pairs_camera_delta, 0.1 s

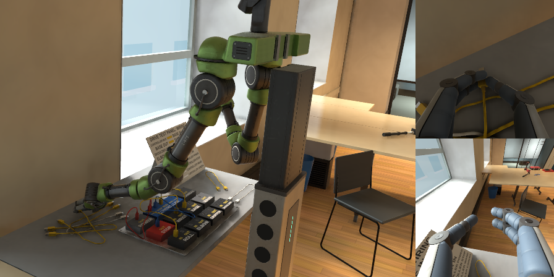R 70 -204 2375, 28 8 96, 95 7 -29, 24, tips 0 -21 145, 12 20 146, -12 20 146. L -557 309 1910, -70 35 62, 70 19 69, 3, tips 0 10 143, 12 -5 143, -12 -16 147. Base. Camera 927, 7 -95 -29

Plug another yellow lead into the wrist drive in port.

R: position x=+0 y=+0 z=+0 | L: position x=+23 y=-22 z=+51 rotation rx=+0.1 ry=+0.1 rz=+0.1 grip=-3 thumb thumb_x=+0 thumb_y=-7 thumb_z=-3 index index_x=+0 index_y=+0 index_z=+1 middle middle_x=+0 middle_y=+12 middle_z=-4 | base forward=+0 left=+0 turn_left=+0.0
